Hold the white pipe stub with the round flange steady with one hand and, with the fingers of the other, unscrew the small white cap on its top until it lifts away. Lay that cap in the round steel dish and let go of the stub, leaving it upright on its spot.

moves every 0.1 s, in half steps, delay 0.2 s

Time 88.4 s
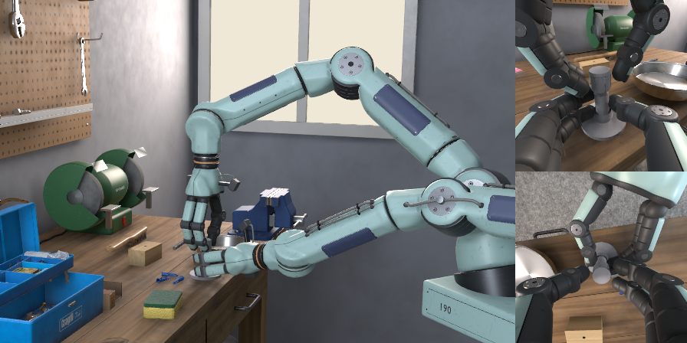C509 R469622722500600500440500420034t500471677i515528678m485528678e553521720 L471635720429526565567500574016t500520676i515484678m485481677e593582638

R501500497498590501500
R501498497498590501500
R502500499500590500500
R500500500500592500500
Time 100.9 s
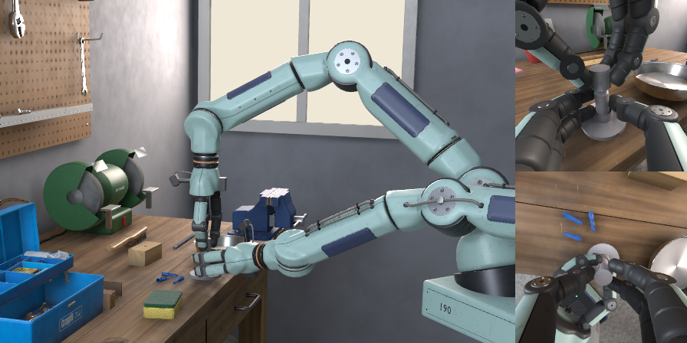C509 R469622721500600500503500600017t500480676i515519678m485520678e550518710 L470635720429526565567500574016t500521676i515484678m485481677e593582638

R501498502500410500500
R501498502500410500500e505506519
R500498500500410500500
R501500502500410500500 Lm500524489
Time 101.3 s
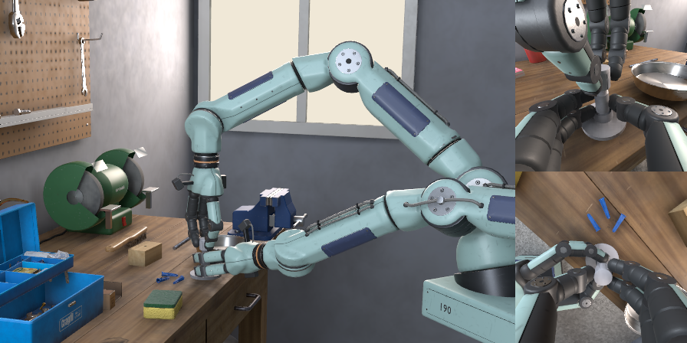C509 R469622721500600500441500581017t500480676i515519678m485519678e551518713 L470635720429526565567500574016t500521676i515484678m485481677e593582638

R498498501500410500500
R498498501500410500500
R499500503500410500500
R499500503498410501500
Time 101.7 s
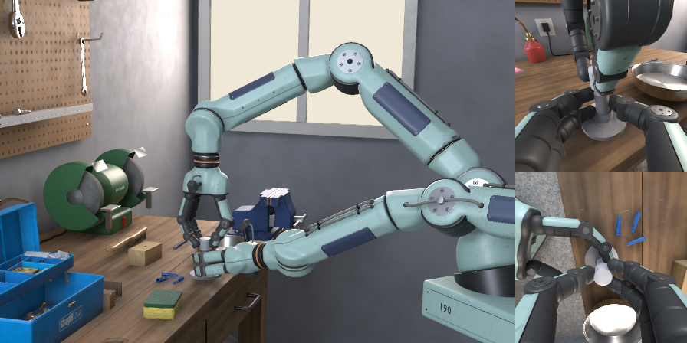C509 R470622721500600500404500529017t500480676i515519678m485519678e552519716 L470635720429526565567499574016t500521676i515484678m485481677e593582638

R498498501500410500500
R498498501500410500500e503510518
R498498501500408500500
R498500501500408500500
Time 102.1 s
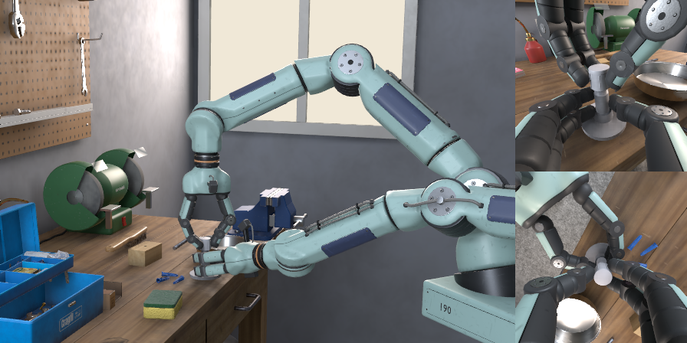C509 R470621722500600500407500464017t500480676i515519678m485519678e553521719 L470635720429526565567499574016t500521676i515484678m485481677e593582638

R497500499500410500500
R497500499500410500500
R496500500498410501500
R498500501498410501500
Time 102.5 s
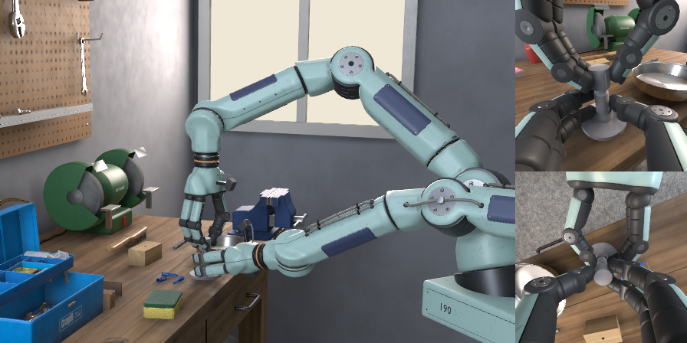C509 R469621722500600500448500415017t500480676i515519678m485519678e553522721 L470635720429526565567499574016t500521676i515484678m485481677e593582638

R497500499500410500500
R497498497500410500500e501510515
R497498497500410500500
R497500499500410500500
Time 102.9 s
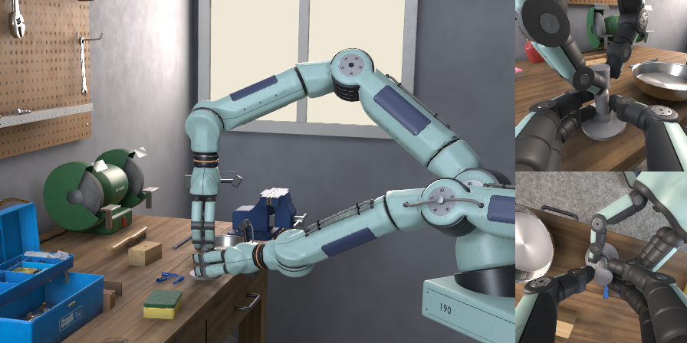C509 R469621722500600500510500401017t500480676i515519678m485519678e553523723 L470635720429526565567499574016t500520676i515484678m485481677e593582638

R499500498500410500500t500507497i500495498m500495498
R499500496500422500500t500503499i500498499m500498499
R499500498500438500500t500499500i500501500m500501500
R499498498498464501500
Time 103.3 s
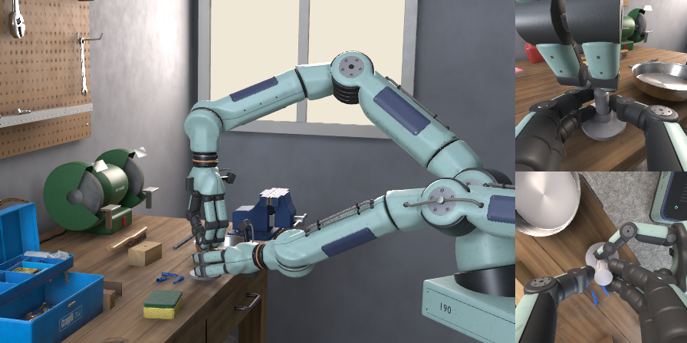C509 R469621722500600500566500425017t500480676i515519678m485520678e553525725 L470635720429526565567499574016t500520676i515484678m485481677e593582638

R499498498498486501500t500499500
R499500498500498500500t500499500i500501500m500501500
Rt500497500i500502500m500503500
Rt500493500i500506500m500507500
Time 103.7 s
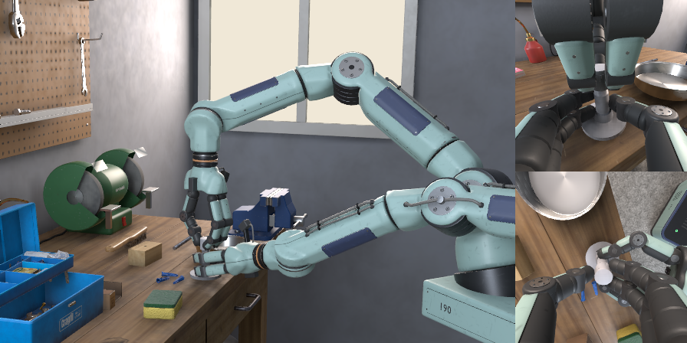C509 R469621722500600500578500437020t500478676i515521678m485521678e553525726 L470635720429526565567499574016t500520676i515484678m485481677e593582638

Ri500508500
R501500502500516500500m500504500
R501500502500538500500i500502500
R501498502500562500500
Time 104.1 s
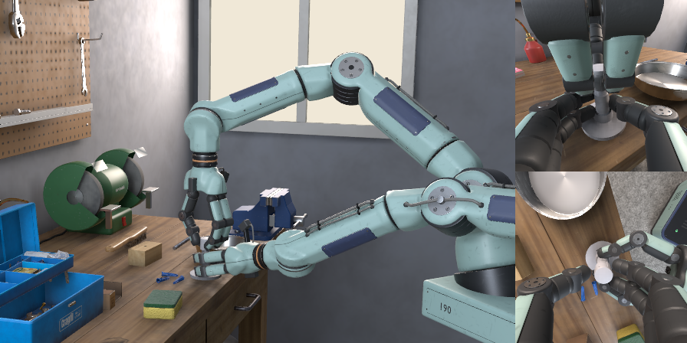C509 R469621722500600500575500434033t500472676i515528678m485527678e553525725 L471635720429526565567500574016t500521676i515484678m485481677e593582638

R502498499500580500500e500496496
R502500499500588500500i500499500
R503500501500590500500
R502500499500590500500
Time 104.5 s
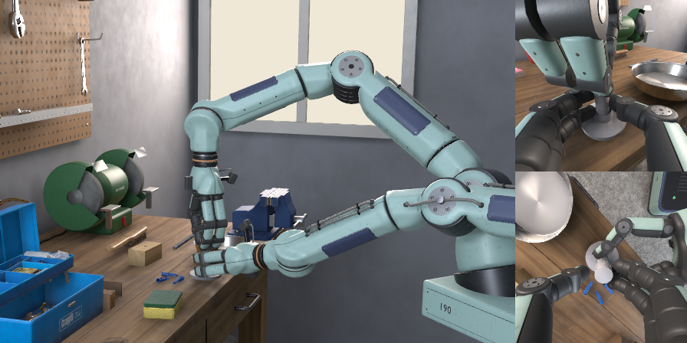C509 R469621722500600500531500405034t500471676i515528678m485527678e553524724 L471635720429526565567500574016t500521676i515484678m485481677e593582638

R502500499500590500500
R502500499500590500500
R503498501500590500500e500496494
R501498497500590500500
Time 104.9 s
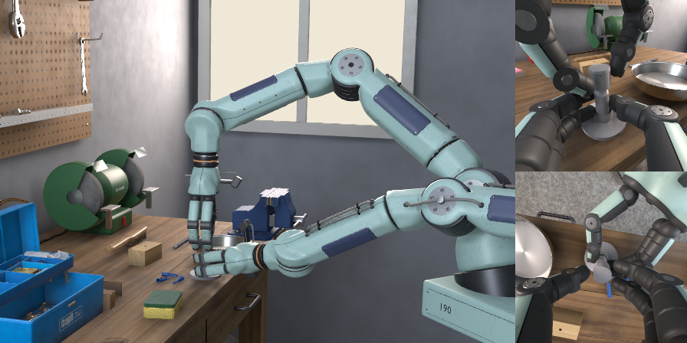C509 R469621722500600500467500406034t500471676i515528678m485527678e553522722 L470635720429526565567500574016t500521676i515484678m485481677e593582638

R502500499500590500500
R501500497500590500500
R501500497500590500500
R501500497500592500500
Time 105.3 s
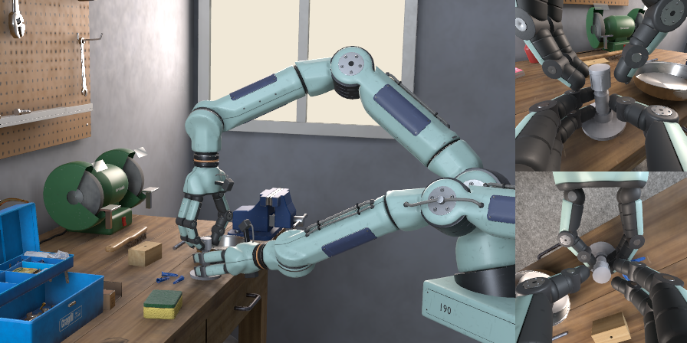C509 R469621722500600500417500445034t500471676i515528678m485527678e553521720 L471635720429526565567500574016t500521676i515484678m485481677e593582638

R501498497500592500500
R501498497500590500500
R500498500500590500500e498496494
R499500498500590500500
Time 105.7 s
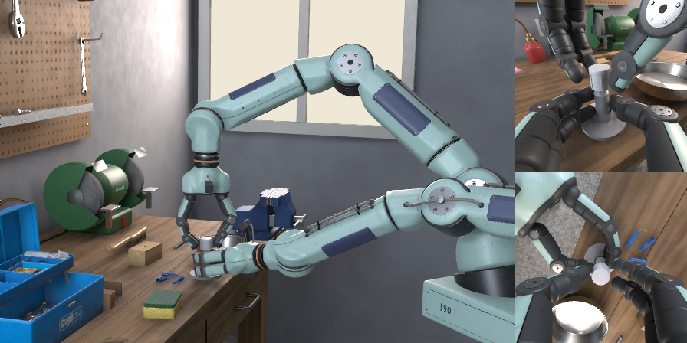C509 R469621722500600500400500508034t500471676i515528678m485527678e552520716 L471635720429526565567500574016t500521676i515484678m485481677e593582638

R500500500500590500500
R499500498500590500500
R499498498500590500500
R499500498500590500500
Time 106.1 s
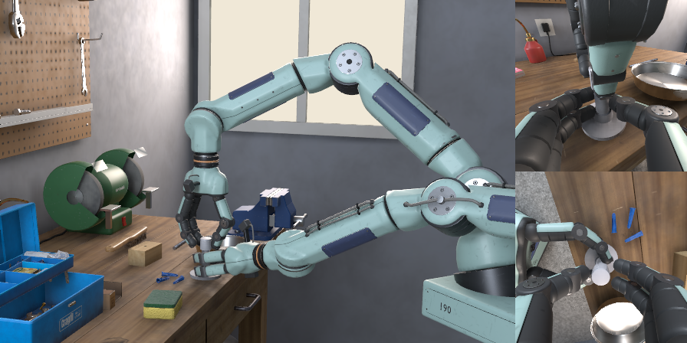C509 R469621721500600500425500567034t500471676i515528678m485527678e551519714 L471635720429526565567500574016t500521676i515484678m485481677e593582638

R499500498500590500500
R499498498500590500500e499498492
R498498501500590500500
R498500501500590500500
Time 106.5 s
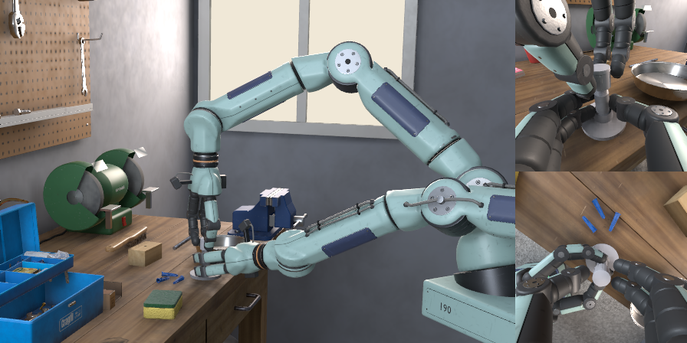C509 R469621721500600500481500598034t500471676i515528678m485527678e551518712 L470635720429526565567500574016t500521676i515484678m485481677e593582638

R499500498500590500500
R499500498500590500500
R499500503500590500500
R498500501502590499500
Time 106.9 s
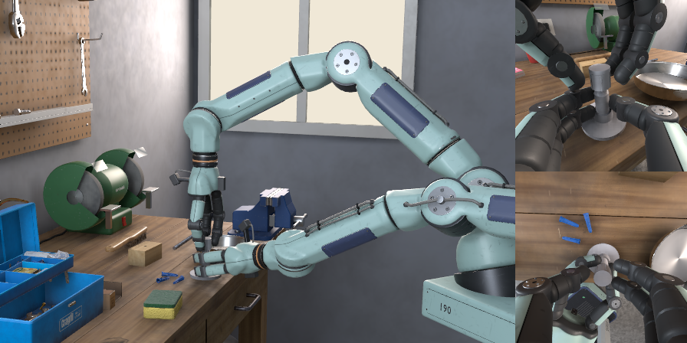C509 R469621721500600499545501589034t500471676i515528678m485527678e550517709 L471635720429526565567500574016t500521676i515484678m485481677e593582638

R500498500502590499500m500499500
R500498500500590500500t500504500i500496500m500495500e498496490
R501500502500590500500t500505500i500495500
R501500502500578500500m500495500
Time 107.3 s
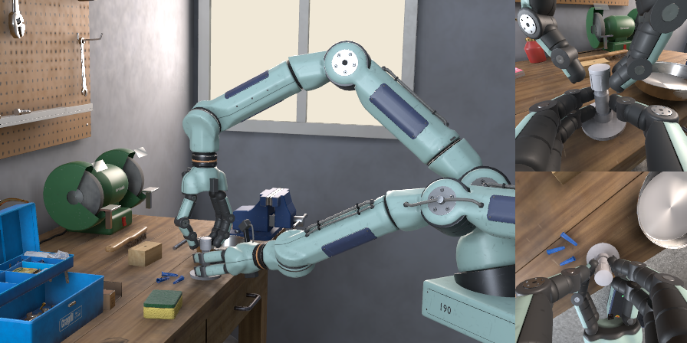C509 R468621721500600500590500544032t500472676i515527678m485526678e549517706 L471635720429526565567500574015t500521676i515484678m485481677e593582638

R499500498500562500500t500505500i500495500m500495500
R500498500500538500500t500504500i500495500m500495500
R501500502500516500500t500504500i500495500m500499500
R500500500t500505500i500495500
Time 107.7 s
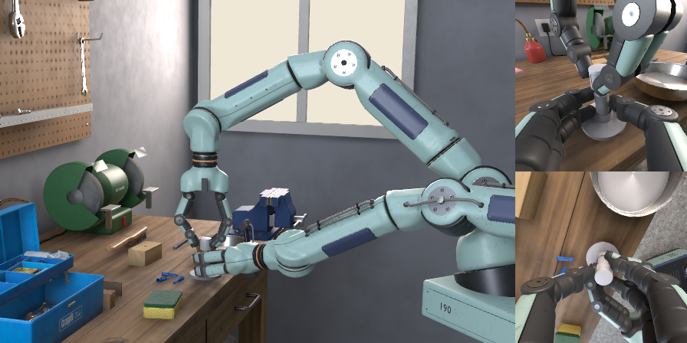C509 R469621722500600499600500499021t500478676i515521678m485521679e548517704 L470635720429526565567500574016t500521676i515484678m485481677e593582638

Rt500502499i500499499m500496498
Rt500504498i500497498m500493498
R500500500502494499500t500505498i500495498m500492498
R499500498500474500500m500493498
R499498498500450500500
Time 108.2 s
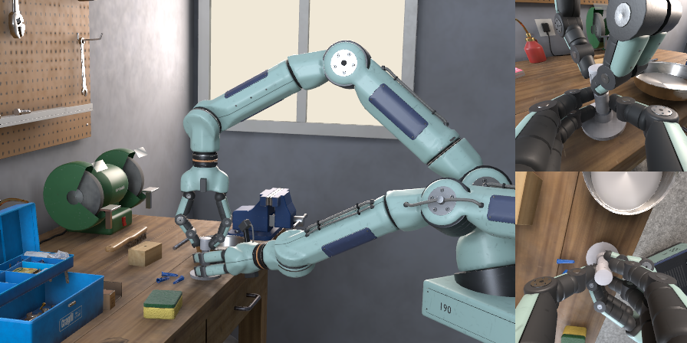C509 R469621722500600499600500498018t500480676i515520678m485520678e548517703 L470635720429526565567500574016t500521676i515484678m485481677e593582638

R499498498501428502500t500505498m500495498
R500500500501414502500t500506498m500494499e508504521
R501498497500410500500t500507497i500495498m500493498
R500498500500410500500t500508497i500494498
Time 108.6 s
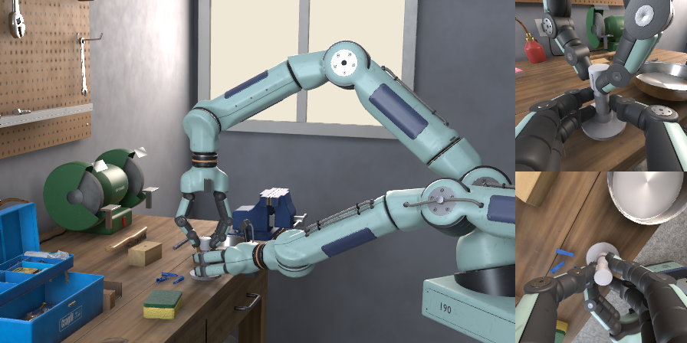C509 R468621721500600500593500537017t500480676i515520678m485520678e549517706 L470635720429526565567499574016t500521676i515484678m485481677e593582638

R499498498500410500500
R502500499500410500500
R502500499500410500500
R500498500500410500500
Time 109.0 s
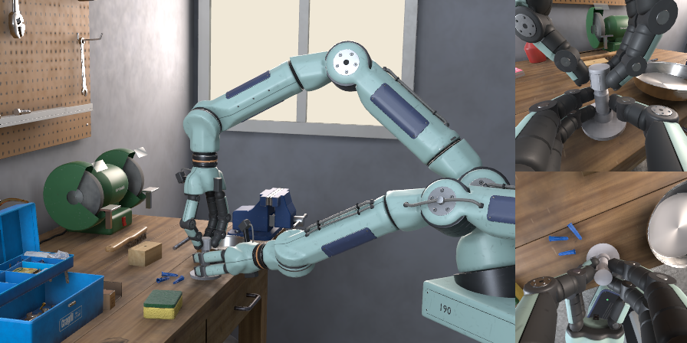C509 R469621721500600500551500586017t500480676i515519678m485520678e550518709 L470635720429526565567500574016t500521676i515484678m485481677e593582638

R500498500500410500500
R500500500498408501500e506504521
R501500502498408501500
R501500502500410500500
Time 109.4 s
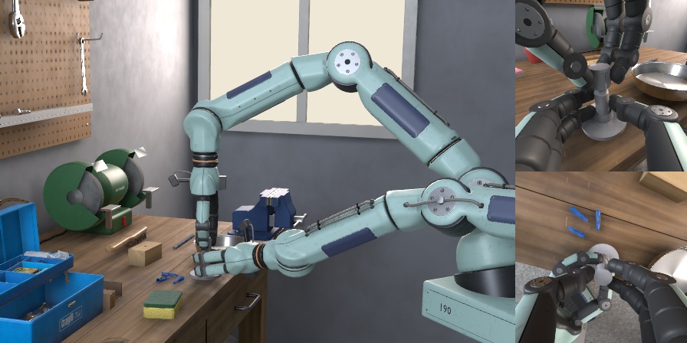C509 R469621721500600500488500599017t500480676i515519678m485519678e551518712 L470635720429526565567500574016t500521676i515484678m485481677e593582638

R501500502501410502500
R500500500500410500500
R501500502500410500500
R499500503500410500500
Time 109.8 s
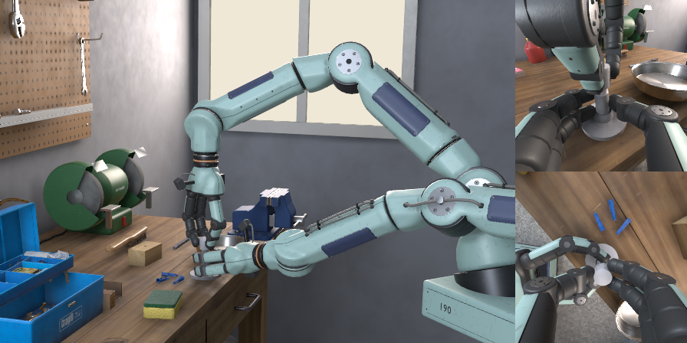C509 R469621721500600500430500571017t500480676i515518678m485519678e552519714 L470635720429526565567499574016t500521676i515484678m485481677e593582638

R499500503500410500500e505508518
R499500503500410500500
R499500503500408500500 Li500521490
R498500501501408502500
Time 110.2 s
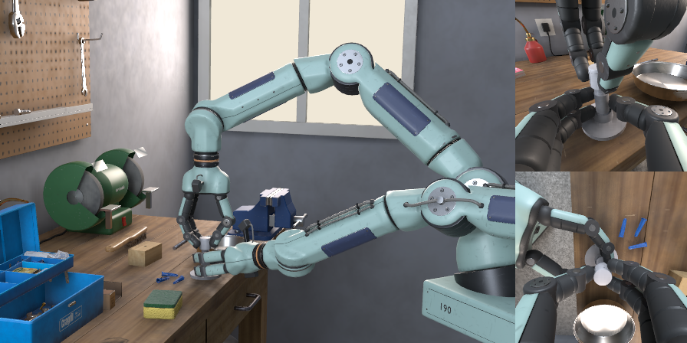C509 R469621722500600500401500514017t500479676i515518678m485519678e552520717 L470635720429526565567499574016t500521676i515484678m485481677e593582638

R498500501501410502500
R498500501500410500500
R496500501500410500500
R496500501500410500500e502510516
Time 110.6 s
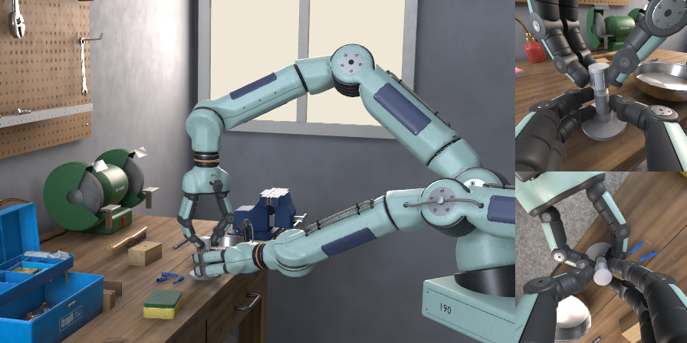C509 R470621722500600500413500451017t500479676i515518678m485519678e553521719 L470635720429526565567499574016t500521676i515484678m485481677e593582638

R498500501500410500500
R498500501500410500500
R497500499500410500500
R497500499500410500500
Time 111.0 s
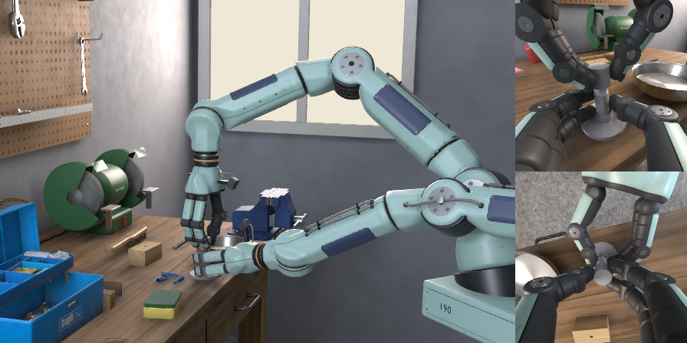C509 R469621722500600500461500408017t500480676i515518678m485519678e553522722 L470635720429526565567499574016t500521676i515484678m485481677e593582638

R497500499500410500500
R497500499498408501500
R497500499500408500500e501512515
R497500499500414500500t500505498i500497499m500496499
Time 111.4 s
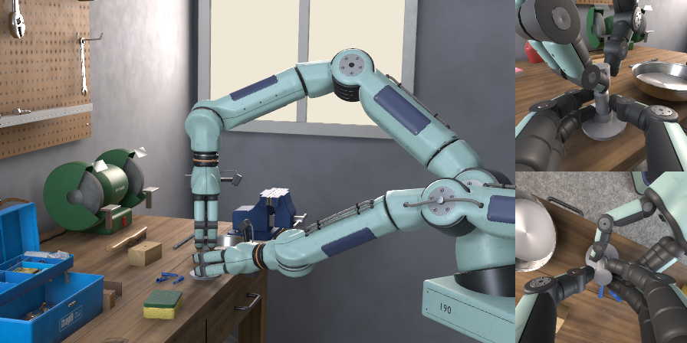C509 R469621722500600500525500403017t500480676i515519678m485519678e553523724 L470635720429526565567499574016t500521676i515484678m485481677e593582638

R497500499500430500500t500501500i500499500m500499500
R497500499500450500500t500499500i500501500m500500499
R499500498500474500500t500499500m500500499
Rt500499500m500500499
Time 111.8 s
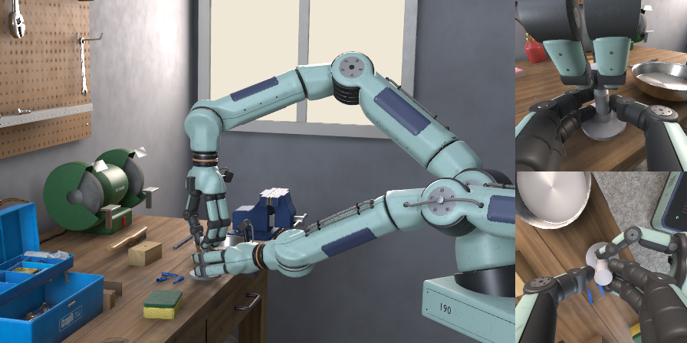C509 R469621722500600500573500431018t500479676i515520678m485520679e553525726 L470635720429526565567499574015t500521676i515484678m485481677e593582638

R499500498500498500500t500498500i500500499m500501500
Rt500496500i500503500m500504500
Rt500494500i500507500m500508500
Rt500495500i500508500m500508500
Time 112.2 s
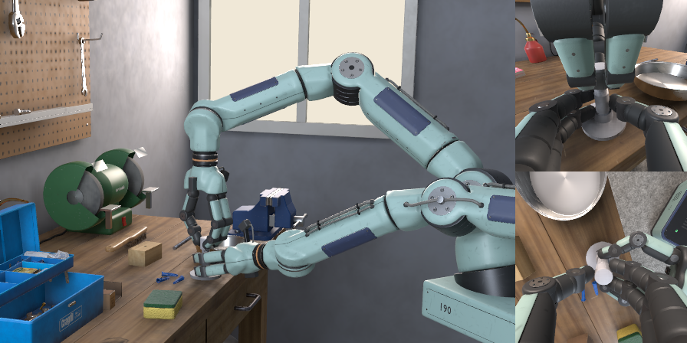C509 R468621722500600500578500437021t500478676i515521678m485521678e553525726 L470635720429526565567499574015t500521676i515484677m485481677e593582638

R500500500500504500500m500504500
R503500501500522500500t500498500i500502500
R503500501500544500500i500499500m500499500
R503498501500566500500
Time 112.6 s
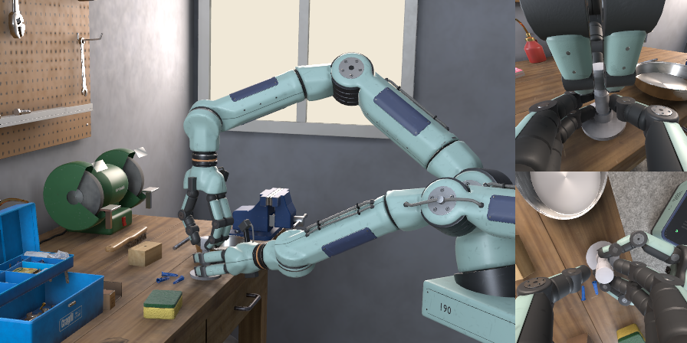C509 R468621722500600500576500435034t500472676i515529678m485528678e553525726 L471635720429526565567500574015t500521676i515485677m485481677e593582638

R502498499500580500500
R502500499500588500500e500496496
R502500499500590500500
R503500501500590500500
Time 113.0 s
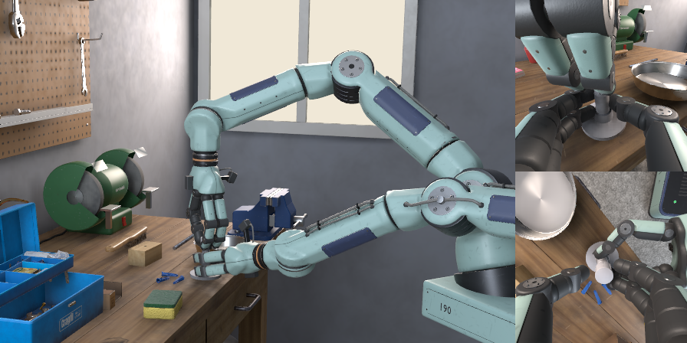C509 R469621722500600500536500407034t500471676i515528678m485528678e553524724 L471635720429526565567500574015t500521676i515485677m485481677e593582638

R502500499500590500500
R501498497500590500500
R502498499500590500500
R502500499500590500500
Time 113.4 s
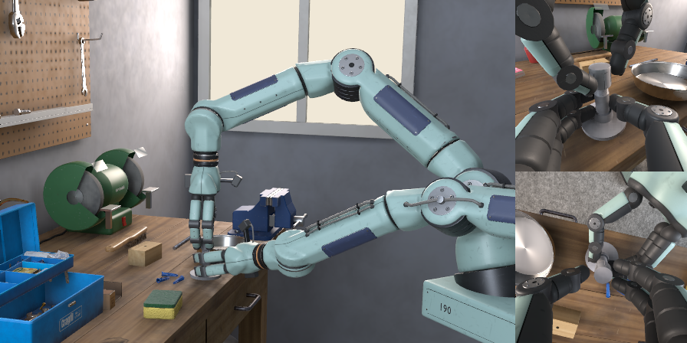C509 R469621722500600500472500404034t500471676i515528678m485528678e553522722 L471635720429526565567500574015t500521676i515485677m485481677e593582638

R502500499500592500500
R501500497500590500500e500496494
R501500497500590500500
R501500497500590500500
